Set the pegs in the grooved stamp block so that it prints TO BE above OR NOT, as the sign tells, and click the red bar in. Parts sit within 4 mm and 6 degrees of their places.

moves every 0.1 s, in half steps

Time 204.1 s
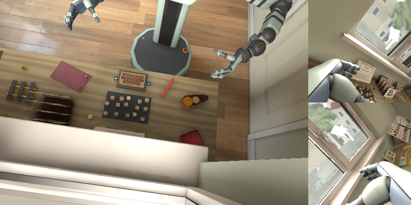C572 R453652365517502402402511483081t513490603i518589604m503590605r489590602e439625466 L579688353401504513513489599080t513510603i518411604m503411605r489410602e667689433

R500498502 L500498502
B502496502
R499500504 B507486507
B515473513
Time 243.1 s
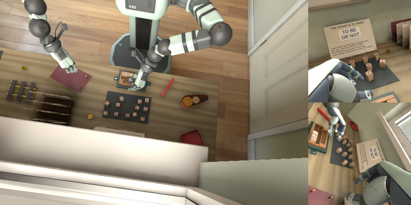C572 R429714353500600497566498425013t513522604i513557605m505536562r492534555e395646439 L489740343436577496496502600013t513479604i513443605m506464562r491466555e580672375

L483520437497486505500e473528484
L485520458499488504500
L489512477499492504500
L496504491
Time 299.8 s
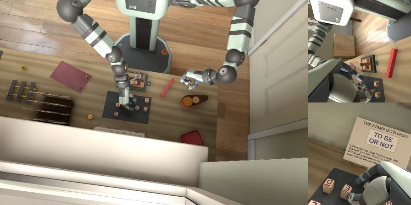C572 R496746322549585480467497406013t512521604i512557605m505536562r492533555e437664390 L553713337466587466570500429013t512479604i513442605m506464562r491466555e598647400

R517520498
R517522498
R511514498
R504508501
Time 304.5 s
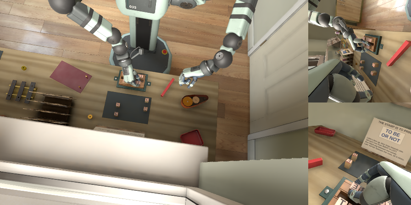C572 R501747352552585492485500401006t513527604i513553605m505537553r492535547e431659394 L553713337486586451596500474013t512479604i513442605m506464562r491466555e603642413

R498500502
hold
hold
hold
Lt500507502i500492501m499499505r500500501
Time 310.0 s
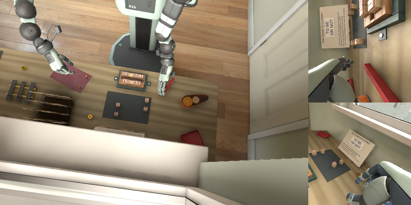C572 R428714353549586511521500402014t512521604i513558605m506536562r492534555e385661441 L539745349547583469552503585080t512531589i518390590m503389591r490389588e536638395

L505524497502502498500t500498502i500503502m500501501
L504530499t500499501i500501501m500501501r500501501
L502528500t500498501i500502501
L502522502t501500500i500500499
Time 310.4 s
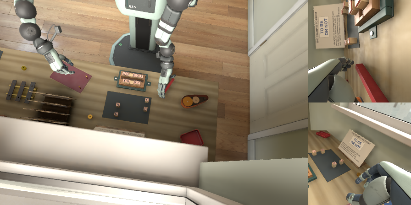C572 R428714353549586511521500402014t512521604i513558605m506536562r492534555e385661441 L540751349547583469553501585080t513529590i518392592m503391592r490391589e535642391

L502514502t500501500
L502508502t500501500i500499499
Li500499500
hold
hold
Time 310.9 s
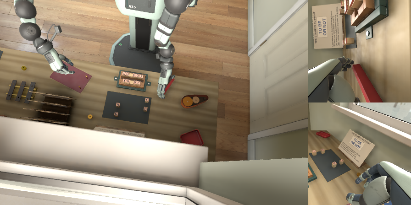C572 R428714353549586511521500402014t512521604i513558605m506536562r492534555e385661441 L540753349547583469553502585080t513530591i518391591m503391592r490391589e533645389

Lt500497503i500502502m500504503r500503503
Lt500493505i500506505m500507506r500507505
Lt500490507i500509507m500510508r500510507
Lt500496504i500503503m500505504r500505504
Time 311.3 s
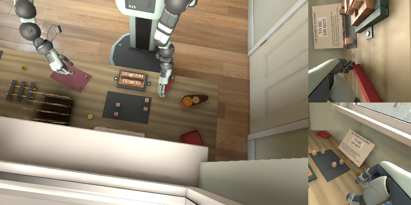C572 R428714353549586511521500402014t512521604i513558605m506536562r492534555e385661441 L539752349547583469553502585080t512526594i518395595m503397598r490398595e533645389

Lt500501498i500502500m500500499r500504503
Lt501499500i499503501m501501499
L504500501t500497500m501501499
Lt500495503i500503502r499501501
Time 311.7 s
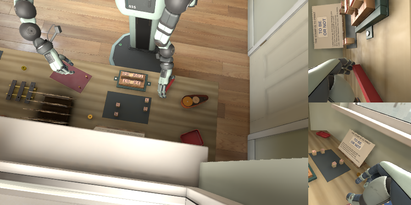C572 R428714353549586511521500402014t512521604i513558605m506536562r492534555e385661441 L540753349547583469553502585080t513527593i518396595m503397597r490401597e534645389

L502496502
L502492502
L502484500i499504502m500502501r500501501
L502474500m500503502
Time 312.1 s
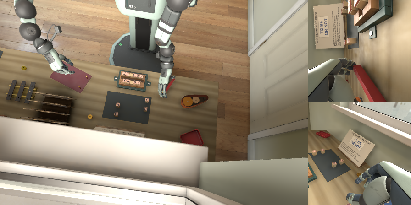C572 R428714353549586511522500402014t512521604i513558605m506536562r492534555e385661441 L540751349547583469553501585080t512524595i518397596m504397597r489401597e535643390

L502460502500502500500t500498501i500503502r500502501
L499448504500508500500t500498501i500503501m500502501r500501500
L493446505500518500500t500503499i500499500m500500501
L482450506500526500500t500500501i500501502m500503503
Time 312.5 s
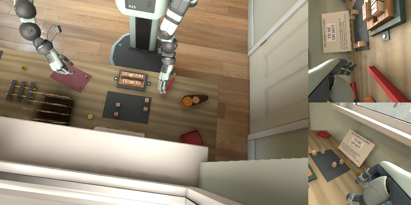C572 R428714353549586511522500402014t512521604i513558605m506536562r492534555e385661441 L538740349544583465560501580080t513523596i517400597m504400599r489403598e543634397

L467464509500532502500t500497502i500501502
L457480511500536502500i500504502
L468492507500524500500t500496502
L487498503t500497501i500504502m500502500
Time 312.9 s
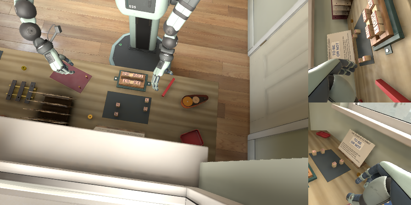C572 R429714353549586511521500402014t512521604i513558605m506536562r492534555e385661441 L531736350537583457574502567080t512519598i517403599m504403601r489403598e554630400

Lt500501500i501500500m500500499
Lt500499500i500499500m500501500
Lt500500501m500499500
L504500501t500502499i500496498m500496498r500497498
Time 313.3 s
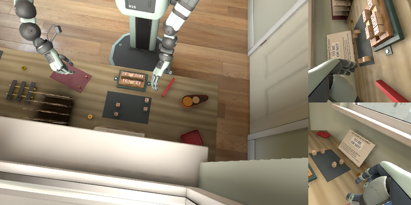C572 R428714353549586511521500402014t512521604i513558605m506536562r492534555e385661441 L531736350537583457575501566080t512518599i518403600m504403601r489403598e553630400

L510508500500492500500t499506496i500494495m500493495r500493495
L519516498500484500500t498509494i500491493m500490493r500491494
L526524495500478502500t500509493i500491493m500490493r500491493
L531528497500474502500t501506494r500493495
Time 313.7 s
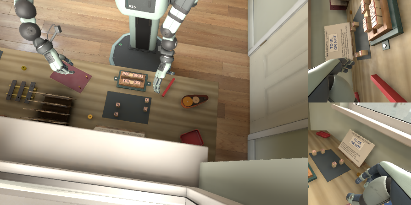C572 R428714353549586511521500402014t512521604i513558605m506536562r492534555e385661441 L535740350541583462566502575080t512528593i518393592m504392593r489392591e548632398

L531528497498474502500
L529526496498476500500
L523520497498482500500
L517514498500486500500
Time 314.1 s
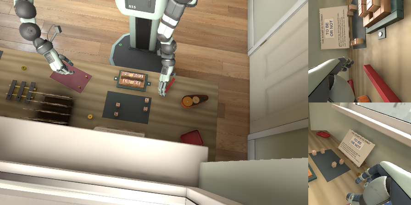C572 R428714353549586511521500402014t512521604i513558605m506536562r492534555e385661441 L540745349546583468553503585080t513530590i518391591m503390592r489390589e538637395

L510506500
hold
hold
L502502502
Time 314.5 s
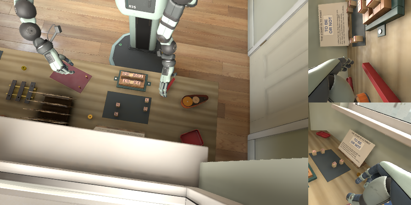C572 R428714353549586511522500402014t512521604i513558605m506536562r492534555e385661441 L541746349547583469551503586080t513530590i518391591m503390592r489390589e537638394

L500518502498500502500
L500532502495498503500
L500532502e479538473
L500524502e497528475
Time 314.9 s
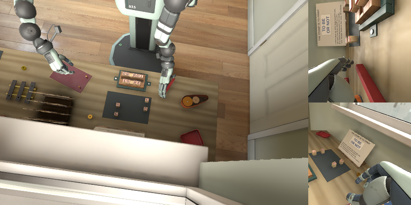C572 R428714353549586511521500402014t512521604i513558605m506536562r492534555e385661441 L540752349546583468551505586080t513530590i518391591m503390592r489390589e533644390

L502512502
L503504503
hold
Lt501501500
Lt500500501i500502502m500503502r500503502
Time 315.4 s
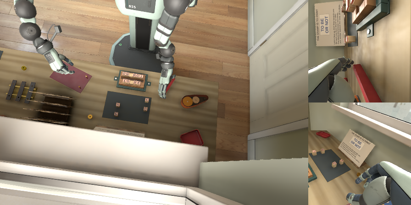C572 R428714353549586511521500402014t512521604i513558605m506536562r492534555e385661441 L541753349546583468551505586080t512530590i518391591m503390592r489390589e533646388

Li500505504m500506504r500506505
Lt501500500i500508507m500509507r500509507
Lt501500499i500506504m500506504r500506504
Li500501501m500505504r500506504
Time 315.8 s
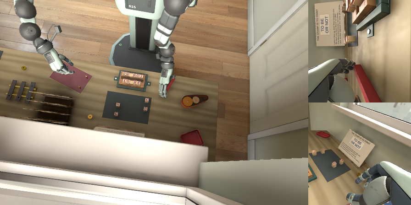C572 R428714353549586511521500402014t512521604i513558605m506536562r492534555e385661441 L540753349546583468551505586080t513531590i518396596m504398598r489398595e533646388

Lt500499501i500504502m500501500r500506504
Lt500495504i500506503m500501500r500506504
Li500507503
Li500506503m500502500
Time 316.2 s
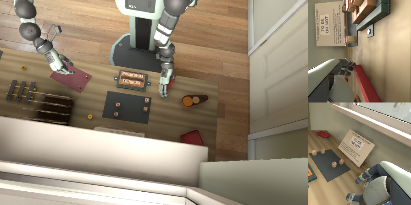C572 R428714353549586511521500402014t512521604i513558605m506536562r492534555e385661441 L540753349546583468551505586080t512529591i518398596m503399598r489405599e533646388

Lt500496503
hold
L502496500m500501501
L502492500
L502492500
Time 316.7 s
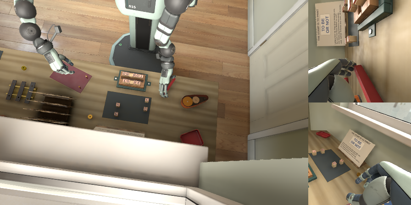C572 R428714353549586511521500402014t512521604i513558605m506536562r492534555e385661441 L541752349546583468551505586080t512528592i518400597m503400599r489405599e534645389

L502492502t500497502i500505503m500501501r500501500
L502494502
Lt501497502i500504502r500501501
Lt501496503i500505503m500502501r500501501
Lt501495503i500506502
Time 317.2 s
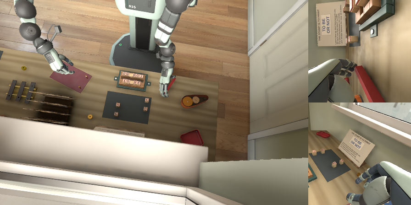C572 R428714353549586511521500402014t512521604i513558605m506536562r492534555e385661441 L541751349546583468551505586080t512526593i518402599m503401600r489406600e534644390

R506500501 Li500506502
R527504498500496500500 L502502500502500498500t501498501i500502501m500498499r500497498
R552508495500490500500 L502506500505500497500t501504498i500495497m500493496r500492494
R580512491500484500500 L504504501504500499500t502506497i500491494m500491494r500488492
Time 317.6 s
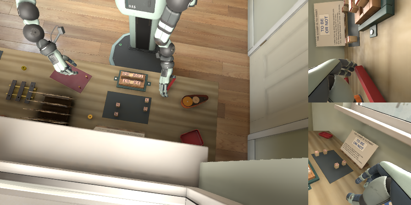C572 R434715353549586513525500403014t512521604i513558605m506536562r492534555e386660438 L540751349548583470551502586080t511523596i518401598m503400599r489403598e535643390

R598516491498482500500 L504500501t502505496i500492493m500492494r500491494
R608518491498480500500 L504486501t502504496i500495496r500493495
R608518491500480498500 L502470502498502500500
R608518491500478498500 L503458503500508500500t500501500
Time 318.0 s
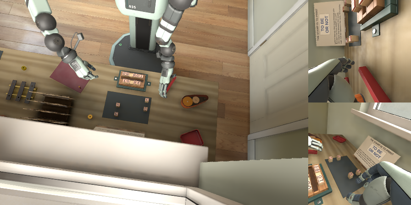C572 R455719350547586519539500408014t512521604i513558605m506536562r492534555e393657426 L541748349548583471551501586080t513529591i518393592m503392593r489393591e537640392

R608518491498478498500 L508452502502516500500t500500501
R609518489498480498500 L515452499502524500500
R609518487498480500500 L521452498502532498500
R609518489498480500500e562514430 L527454498502534498500
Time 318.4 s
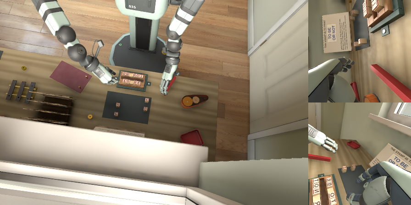C572 R478723348544586526553499415014t512521604i513558605m506536562r492534555e405656411 L543738348543583464564500576080t513529592i518393592m503392593r489392590e559632398

R608518491500480498500 L533456497500536498500
R606520490500480498500 L536460496500536498500
R606518490498480498500 L536464494502536498500
R598516491498480498500 L536468496500534498500e608534556
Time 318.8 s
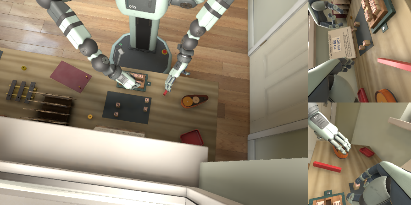C572 R498727346541585532564499423014t512521604i513558605m506536562r492534555e420660397 L549731347534583456580499560080t513529592i518393592m503392593r489392590e590634411

R588516491500482498500 L531470497500532498500e618564550
R577516494500486500500 L521476496501530496500e632612531
R564518496498488500500 L519480496500524498500e626654515
R554520497498488498500 L527478498500518498500e588638511
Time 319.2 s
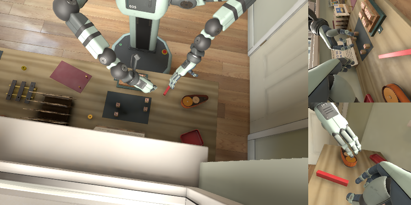C572 R518731344537585537574498432014t512521604i513558605m506536562r492534555e435665390 L555724345524583449592497538080t513529592i518393592m503392593r489392590e617656419

R549522499500490498500 L527478498500516498500e548588515
R553534499500488498500 L525474497500522498500e526562512
R559554501500484500500 L531470497500530498500e520560511
R555558502498484500500 L538468494500532498500e517552508
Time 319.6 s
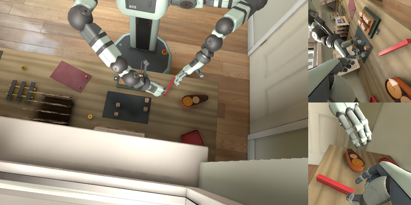C572 R529737343534585541579498439014t512521604i513558605m506536562r492534555e447673385 L560720344518583447597496525080t513529592i518393592m503392593r489392590e625673422

R542546503498488498500 L538468494500532498500e506528501
R520526502 L531470497500530498500e502512498
R503508503500498500500 L523472499498524498500e497500495
L514482501498514498500e497498495
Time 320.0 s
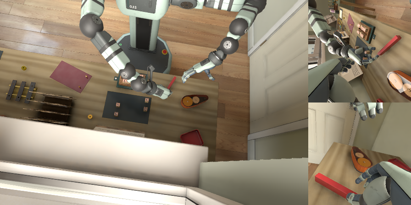C572 R536746343532585543583497445014t512521604i513558605m506536562r492534555e453680384 L569713343505583444600494500080t513529592i518393592m503392593r489392590e626678422

L506492501500506498500
hold
hold
hold
R497498503
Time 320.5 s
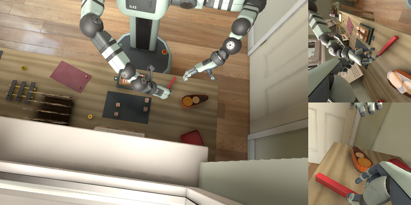C572 R536746343531585543583497445014t512521604i513558605m506536562r492534555e453680384 L569712343504583444600493498080t513529592i518393592m503392593r489392590e626678422

hold
L495498503
hold
hold
hold
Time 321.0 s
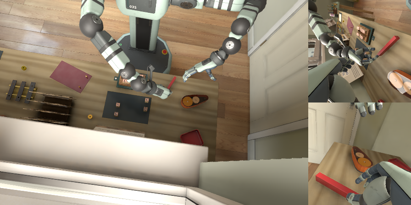C572 R536746343531585543583497445014t512521604i513558605m506536562r492534555e453679384 L569712343504583444600493498080t513529592i518393592m503392593r489392590e626677422

R504510509
R511522515500498500500
R513526517
R509524514
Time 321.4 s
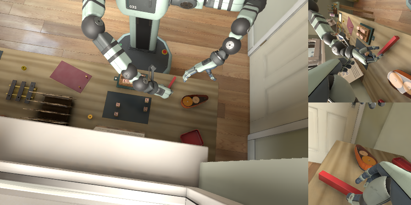C572 R538750346531585543584497446014t512521604i513558605m506536562r492534555e455681384 L569712343504583444600493498080t513529592i518393592m503392593r489392590e626677422

R505520513
R504514511
hold
hold
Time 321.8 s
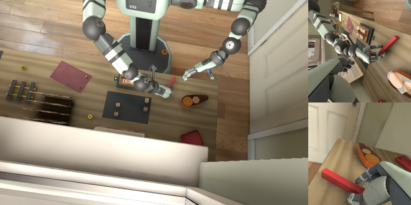C572 R539753347531585543584497446014t512521604i513558605m506536562r492534555e455683384 L569712343504583444600493498080t513529592i518393592m503392593r489392590e626677422

hold
hold
hold
R495498503
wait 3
Rt500503500i500496500
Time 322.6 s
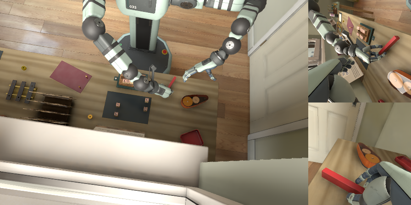C572 R539753347531585543584497446014t512521604i513558605m506536562r492534555e455683384 L569712343504583444600493498080t513529592i518393592m503392593r489392590e626677422

Rt500504500i500495500
Rt500504500i500495500
Rt500504500i500494500
Rt500503500
